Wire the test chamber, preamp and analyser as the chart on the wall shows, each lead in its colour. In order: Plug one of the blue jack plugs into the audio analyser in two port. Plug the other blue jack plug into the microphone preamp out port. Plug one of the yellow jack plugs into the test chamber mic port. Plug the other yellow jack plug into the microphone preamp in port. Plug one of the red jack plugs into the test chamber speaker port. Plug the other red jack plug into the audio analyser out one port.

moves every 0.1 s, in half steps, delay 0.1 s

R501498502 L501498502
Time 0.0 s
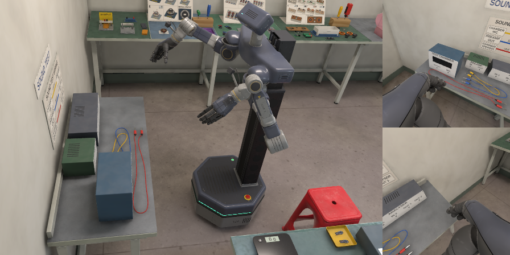C538 R472714665475577441432530567096t515488623i521606624m504606625r487607622l472604602e512697747 L536715557453577543560492580096t515512623i521394624m504394625r487393622l472396602e617739540

L500500503498502501500
L498504504497504503500
L494512505494510502500
L490518506491514505500
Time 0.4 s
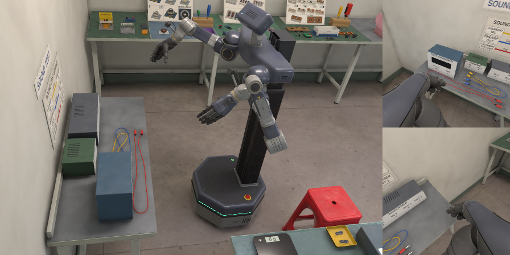C538 R472714665475577441433530568096t515488623i521606624m504606625r487607622l472604602e512697747 L535716558453577543562494579096t515512623i521394624m504394625r487393622l472396602e616740540

L488524508490518506500
R503500503 L488530508487524509500
L487536509484526509500
L487540509484528509500
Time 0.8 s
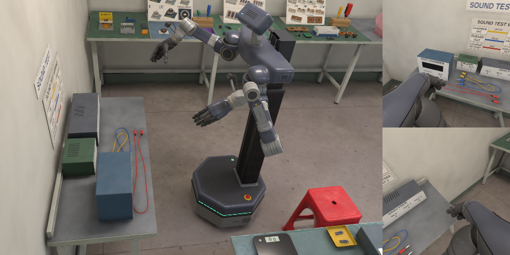C538 R472714665475577441432530568096t515488623i521606624m504606625r487607622l472604602e512697747 L532723559456579543575506566096t515512623i521394624m504394625r487393622l472396602e614752546

L487540509482528510500
L485540507482528510500
L485540507482528510500
L487540506484528512500
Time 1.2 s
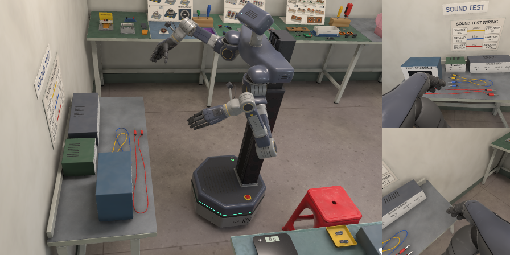C538 R472714665475577441433530568096t515488623i521606624m504606625r487607622l472604602e512697747 L528733561460581542587519546096t515512623i521394624m504394625r487393622l472396602e612763554

L488540508485528510500e480544541
L488540508484528509500e475538538
L488540508482528510500
L488540508482528510500
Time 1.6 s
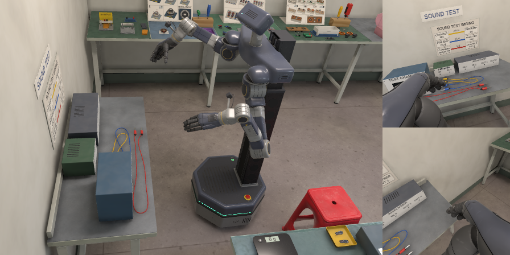C538 R472714665475577441433530568096t515488623i521606624m504606625r487607622l472604602e512697747 L525742562462583540592531523096t515512623i521394624m504394625r487393622l472396602e608772563

L488540508482530510500
L488542508482530510500
L490542506482528510500
L491540508484528509500
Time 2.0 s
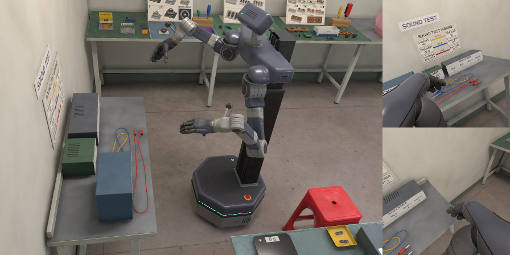C538 R472714665475577441433530568096t515488623i521606624m504606625r487607622l472604602e512697747 L522752563465586537592539497096t515512623i521394624m504394625r487393622l472396602e606776569

L491540508484528509500
L490540506482528510500
L490542506482528510500
L490542506482528510500
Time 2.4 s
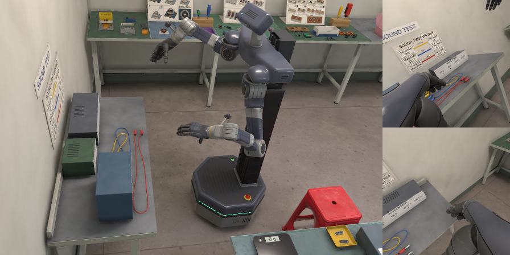C538 R472714665475577441433530568096t515488623i521606624m504606625r487607622l472604602e512697747 L519761564466588534585544472096t515512623i521394624m504394625r487393622l472396602e604778572

L491540505484528509500e499498496
L492538507484528509500
L494534505485524507500
L495528504488520508500
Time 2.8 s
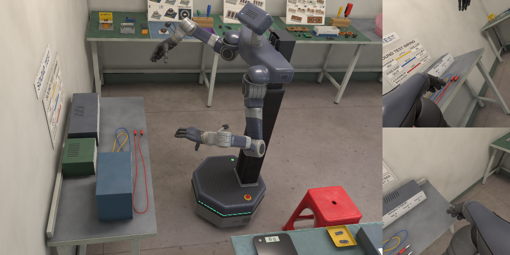C538 R472714665475577441432530568096t515488623i521606624m504606625r487607622l472604602e512697747 L517770565467590530574544450096t515512623i521394624m504394625r487393622l472396602e604778571

L497520503491514505500
L498514504494510502500
L500508503
L501502502498502501500
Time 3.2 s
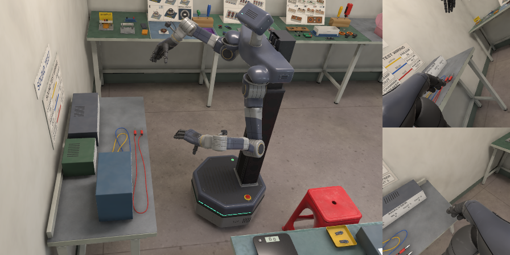C538 R472714665475577441432530568096t515488623i521606624m504606625r487607622l472604602e512697747 L516774566467590529569544442096t515512623i521394624m504394625r487393622l472396602e603777571

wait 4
L503498500
L503496500
hold
hold
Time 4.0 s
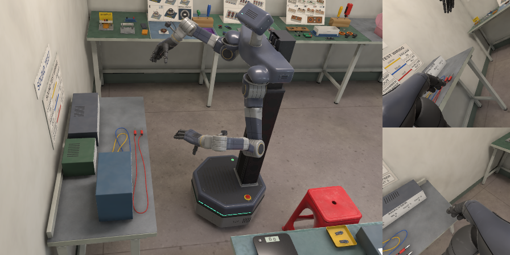C538 R472714665475577441433530568096t515488623i521606624m504606625r487607622l472604602e512697747 L517774566467590528568544441096t515512623i521394624m504394625r487393622l472396602e603777571

hold
Re495510494
Re487530488
Re482540479
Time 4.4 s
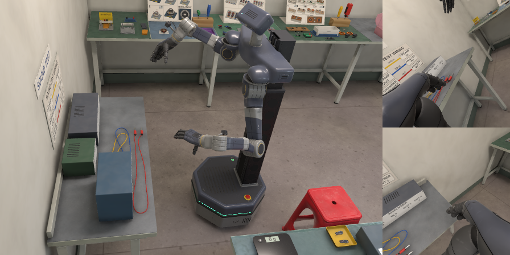C538 R472714665475577441432530567096t515488623i521606624m504606625r487607622l472604602e511700746 L517774566467590528568544441096t515512623i521394624m504394625r487393622l472396602e603777571

hold
hold
hold
hold
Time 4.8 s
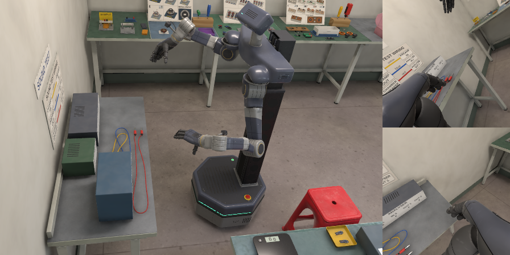C538 R472714665475577441433530568096t515488623i521606624m504606625r487607622l472604602e509703745 L517774566467590528568544441096t515512623i521394624m504394625r487393622l472396602e603777571

B502503501
B505510504
B509518506
R501500492 B513526509
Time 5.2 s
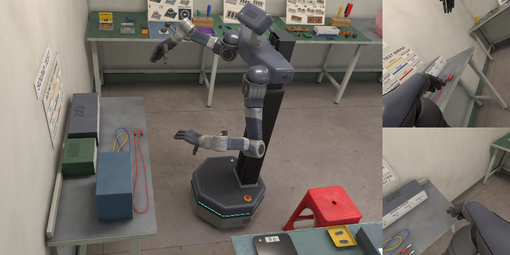C538 R471714661476577441432530567096t515488623i521606624m504606625r487607622l472604602e507703739 L516773561467590528569543442096t515512623i521394624m504394625r487393622l472396602e602777566

B516533512
B519539514
B522544515
B525549517
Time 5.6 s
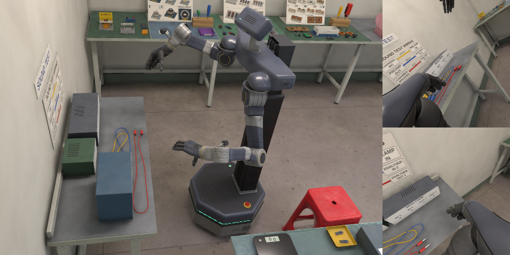C538 R466714636478577440429530564096t515488623i521606624m504606625r487607622l472604602e499703717 L516774539465590527571544445096t515512623i521394624m504394625r487393622l472396602e602777548

B526554519
B528558521
B529560521
B530561522
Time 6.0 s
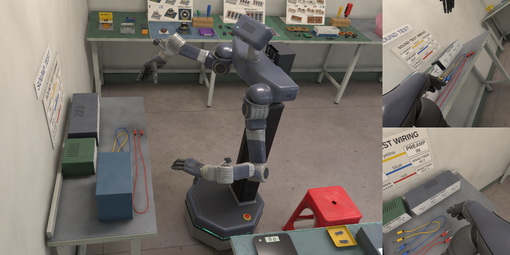C538 R461714600482577439425530559096t515488623i521606624m504606625r487607622l472604602e489703683 L517774506464590524574544449096t515512623i521394624m504394625r487393622l472396602e602777521

B530561522
B529560521
B528559521
B528556520
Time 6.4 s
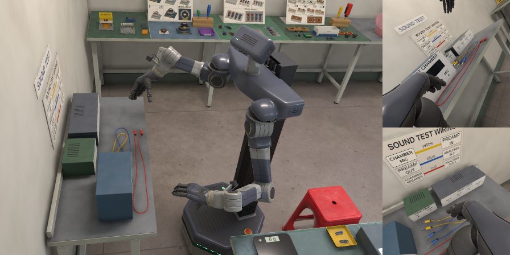C538 R458714561486577438421530554096t515488623i521606624m504606625r487607622l472604602e481703646 L520774471462590522578544455096t515512623i521394624m504394625r487393622l472396602e604777492

L503498503 B526552519
B524548517
B521543515
B518537513
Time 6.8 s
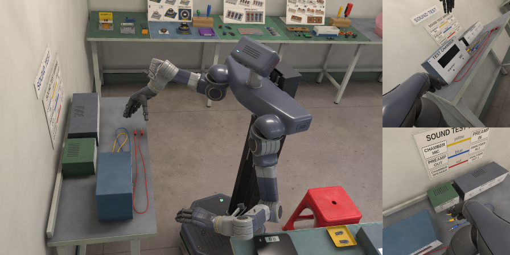C538 R458714529490577437419530550096t515488623i521606624m504606625r487607622l472604602e476703616 L524774443461590520580544459096t515512623i521394624m504394625r487393622l472396602e607777468

B515531511
B512524508
B508516506
B504508503
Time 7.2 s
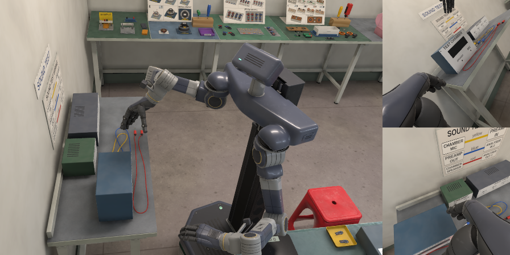C538 R459714514491577437417530548096t515488623i521606624m504606625r487607622l472604602e474703602 L527774430461590519581544461096t515512623i521394624m504394625r487393622l472396602e609777458

hold
hold
hold
hold
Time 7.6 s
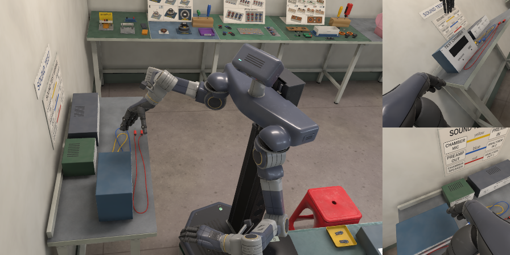C538 R459714514491577437417530548096t515488623i521606624m504606625r487607622l472604602e474703600 L527773429461590519581544461096t515512623i521394624m504394625r487393622l472396602e609777456

hold
R501496502 L501496502
R501488504e500490500 L503486503e500488500
R501474504e500476500 L503474503e500474500
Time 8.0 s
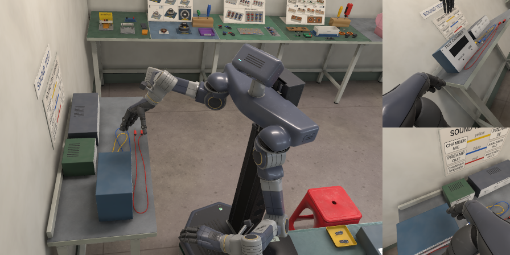C538 R458713513491577437417530548096t515488623i521606624m504606625r487607622l472604602e474702599 L527772429461590519581544461096t515512623i521394624m504394625r487393622l472396602e609776456

R503464503e500464500 L501464502e500464500
R504456502e500458497 L501456502e499458496
R501448502e500456497 L501448502e499456493
R501450502e500456497 L501450502e499458493
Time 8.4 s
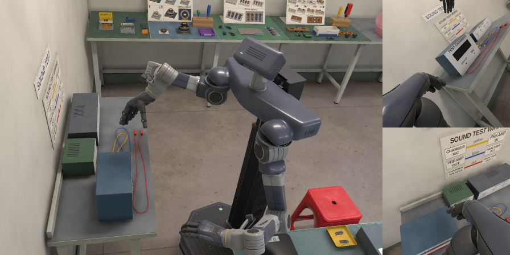C538 R459703513491577437417530548096t515488623i521606624m504606625r487607622l472604602e474693599 L527763429461590519581544461096t515512623i521394624m504394625r487393622l472396602e609768455

R501460502e499462498 L501460502e499460498
R501462502e500462500 L501462502e498460501
R503460503e500460500 L501460502e500460500
R503458503e500460500 L501458502e499460498
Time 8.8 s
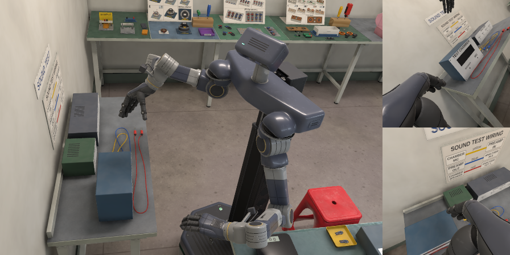C538 R459694513491577437417530548096t515488623i521606624m504606625r487607622l472604602e474684599 L527754429461590519581544461096t515512623i521394624m504394625r487393622l472396602e609759455

R501458502e500462500 L501458502e499460498
R501460502e499462498 L501460502e500460500
R501462502e500462500 L501460502e500460500
R503460503e500460500 L501460502e500460500
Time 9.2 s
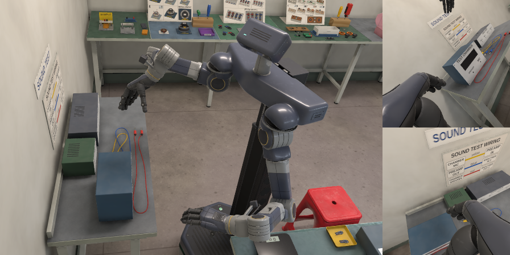C538 R459686513491577437417530548096t515488623i521606624m504606625r487607622l472604602e474677599 L527746429461590519581544461096t515512623i521394624m504394625r487393622l472396602e609752455

R503460503e500460500 L501460502e500460500
R503458503e500460500 L503458503e500460500
R501460502e499462498 L503460503e500460500
R501466502e500464500 L501466502e500462503
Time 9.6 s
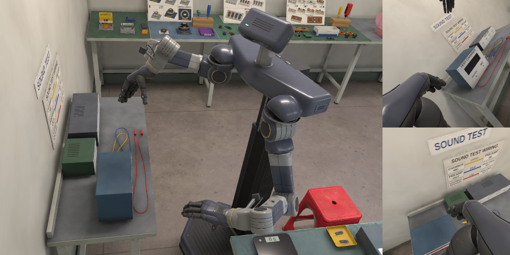C538 R459676513491577437417530548096t515488623i521606624m504606625r487607622l472604602e474666599 L527736429461590519581544461096t515512623i521394624m504394625r487393622l472396602e609741455

R501478502e500472503 L501478502e498468504
R503488503 L501490502e500484503
R503496503
hold
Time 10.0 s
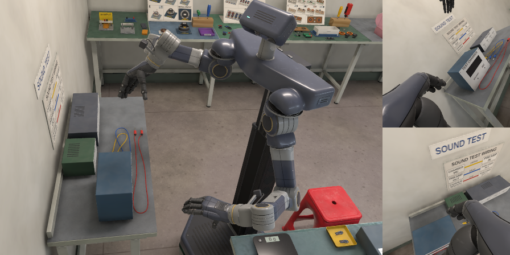C538 R459673513491577437417530548096t515488623i521606624m504606625r487607622l472604602e474662600 L527733429461590519581544461096t515512623i521394624m504394625r487393622l472396602e609736456

L501496502
R501498502
hold
Ri499500500m500495500r500499500
Ri497500500m500471496r500482501l500495503
Ri495500500m501446477r501452490l503467506
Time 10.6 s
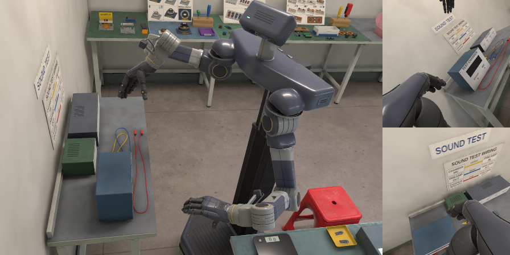C538 R459673513491577437417530548096t515488623i521606624m504606625r487607622l472604602e474662600 L527733429461590519581544461096t515512623i521394624m504394625r487393622l472396602e609737456

Ri495500500m502446460r502437461l507440489
Rm502467454r502454449l507441461
Rm501488470r502480458l502468454
Rm500499488r501497482l501493468
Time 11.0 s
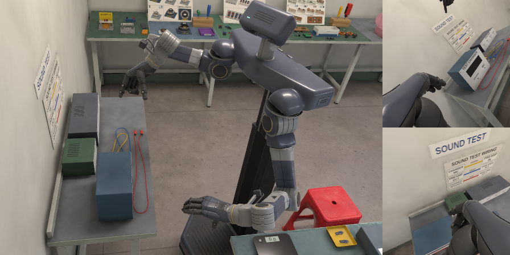C538 R459673513491577437417530548072t515488623i515605624m506545582r489541580l478539582e474662600 L527733429461590519581544461096t515512623i521394624m504394625r487393622l472396602e609737456

Rm500499496l501501490
Rr500500495l501500495
hold
Rr500500498l500500498
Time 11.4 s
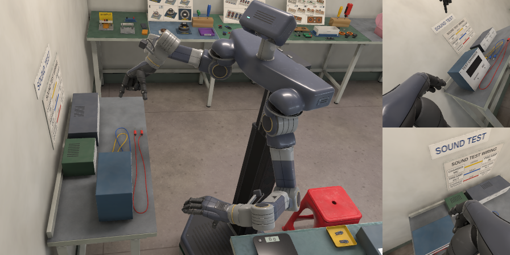C538 R459673513491577437417530548072t515488623i515605624m506543574r490540568l479539561e474662600 L527733429461590519581544461096t515512623i521394624m504394625r487393622l472396602e609737456

Rr500500499
hold
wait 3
R499512511501496502500t500507502i500487502e504502520
R497530524503492503500t500512501i500483498e511504543
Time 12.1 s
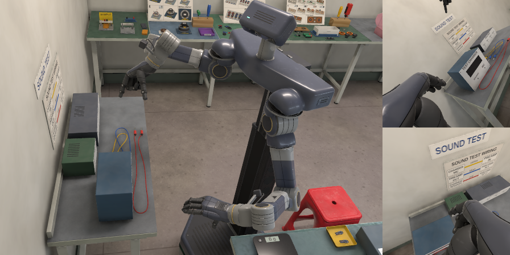C538 R458674514492577437416529547069t515489623i515603624m506543574r490540566l479539560e474662601 L527733428461590519581544461096t515512623i521394624m504394625r487393622l472396602e609737456

R493546532503490503500t500511501i500484497e514518556
R492560536504486505500t500510499i500488487e516538555
R491574539505482506500t500509495i501488485e520558560
R491584542505480506500t500511488i501489487e530564562
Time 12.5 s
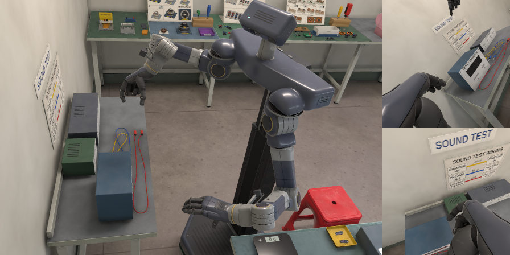C538 R457685520495579439412526540046t515502624i515583617m506543574r490540566l479539560e477666611 L527733429461590519581544461096t515512623i521394624m504394625r487393622l472396602e609736456

R491588542505482506500t500512484i501490494e535580562
R491588539505482509500t500510486i501491498
R492590536505480509500t501512492i501495500
R493590538507480508500t501510497i500495500
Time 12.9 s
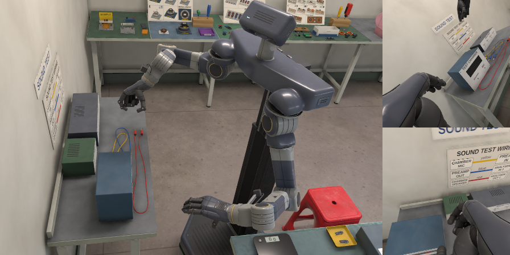C538 R454705529500581441406519527025t516516608i517570608m506543574r490540566l479539560e484683624 L527733429461590519581544461096t515512623i521394624m504394625r487393622l472396602e609737456

R493590538507480508500t501510499i500497500e558552545
R492588536505480506500t500499499i500498499l500501499e558542540
R492590536505482506500t500497500i500498500l500501500e557538535
R492590536507482508500t500501500i500499500e555534530
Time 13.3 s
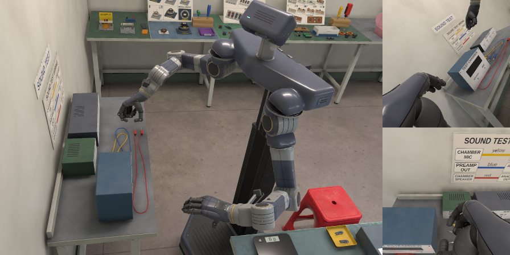C538 R452729538505584446401513511017t516523606i517567607m506543574r490540566l478539559e501698636 L527733429461590519581544461096t515512623i521394624m504394625r487393622l472396602e609737456

R493590535507482508500t501503500e551528525
R492590533507480508500t501504500e544522520
R492592533507480508500t500501500i500498500e537516515
R493592532505482506500t500504499i501494498m500500498r500501498l501500498e528510511
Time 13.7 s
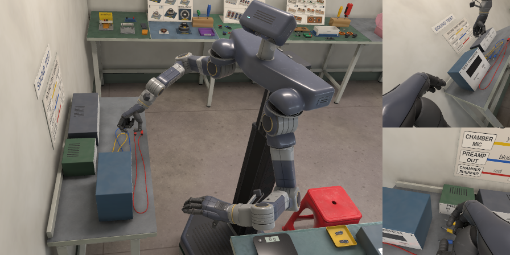C538 R450747544508587451400507498014t517526606i517566608m506543574r490540566l478540560e509702640 L527733429461590519581544461096t515512623i521394624m504394625r487393622l472396602e609737456

R495592531505482506500t500501500i500499500m500501500r500501500l500499500e517506507
R494590529507480508500t500501500i500501500m500500501e505502503
R492588528505482509500r500500501e496498498
R495584525504484507500m500500501e488496495
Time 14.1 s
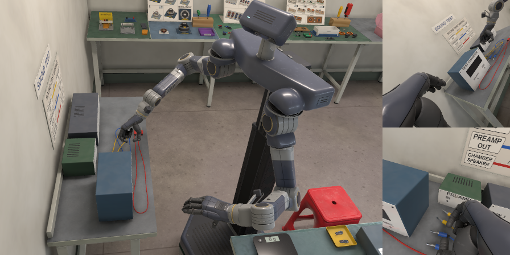C538 R448770552510589456402502481012t517528606i518565607m506543574r490541566l478539560e512703642 L527733429461590519581544461096t515512623i521394624m504394625r487393622l472396602e609736456

R497572518504488505500e484502490
R499556511503492503500e487508488
R501540504
R501526502
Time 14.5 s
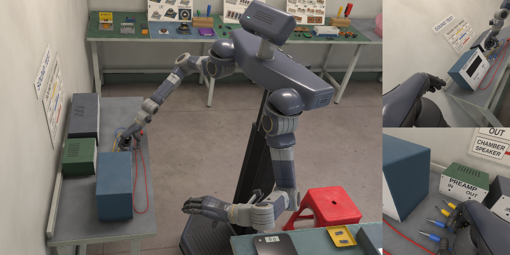C538 R448784555511590459403500474012t517528606i518566608m506543574r490540566l478539560e510704640 L527733429461590519581544461096t515512623i521394624m504394625r487393622l472396602e609737456

R503514500
hold
R501498502
hold
R502498499t500503500i500498500
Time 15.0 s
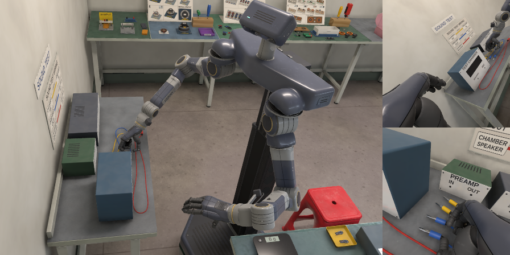C538 R448786555511590459403500475012t517528606i518566608m506543574r490540566l478539560e510705639 L527733429461590519581544461096t515512623i521394624m504394625r487393622l472396602e609737456

R500506494500500503500i500498499m500500499
R498514489500500506500i500498500m500501500
R498518486500500506500t500502499i500497499m500500499r500500499
R498520486500500506500t501500500i500499501m500500501r500499500
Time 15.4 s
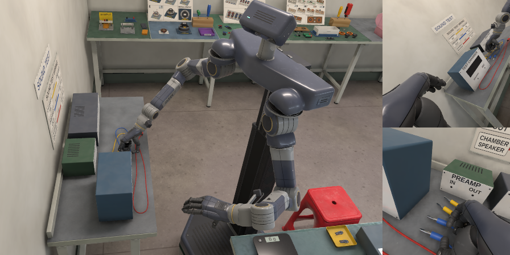C538 R447789552508591458403497475008t517531606i518564607m506544574r490540566l478539560e512710637 L527733429461590519581544461096t515512623i521394624m504394625r487393622l472396602e609737456

R498520489500498506500t501502499i501497499m500500499r500500499l501501499
R499520493498500504500t500499501i500500501m500500501r500500501l501500500
R502518496
R502516499
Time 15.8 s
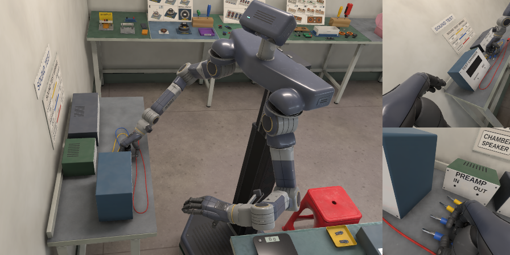C538 R447793550506590458403494475007t518531606i518563608m506543574r490540566l479539560e513715634 L527733429461590519581544461096t515512623i521394624m504394625r487393622l472396602e609737456

R506512500
R508512503
R508510503501498502500
R508508503501494502500
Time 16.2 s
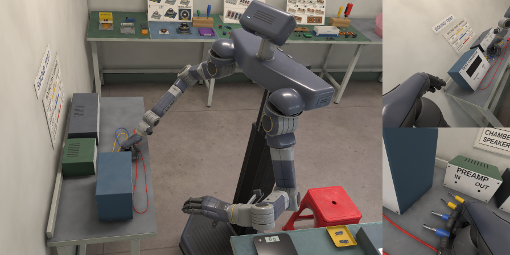C538 R447796551506590458404494474008t517530607i518563608m506543574r490540566l479539560e514716633 L527733429461590519581544461096t515512623i521394624m504394625r487393622l472396602e609737456

R507510502500494497500i500501500
R506510500502496496500
R507510502502494493500i499502500
R508508503502492490500
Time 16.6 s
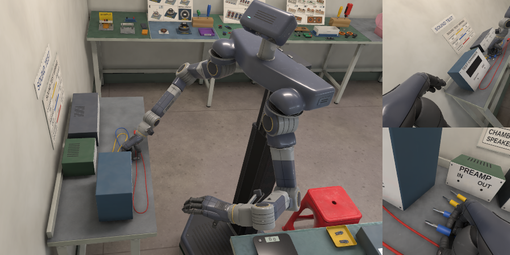C538 R449797551508591459405495471008t517530606i518563608m506543574r490540566l479539560e512714634 L527733429461590519581544461096t515512623i521394624m504394625r487393622l472396602e609736456

R505504503502494493500
R504504502502498496500
hold
hold
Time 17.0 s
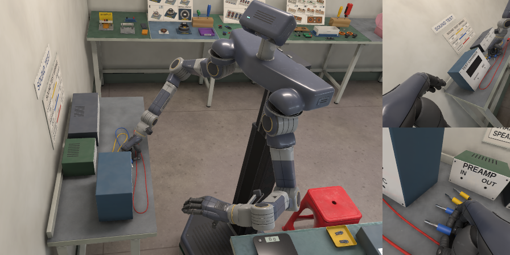C538 R450798551514591460405500467007t518532606i518564607m506543574r490540566l479539560e503707633 L527733429461590519581544461096t515512623i521394624m504394625r487393622l472396602e609737456

Rt499498501
Ri500499501
Rt499502501i500496501
R504504502t499503501
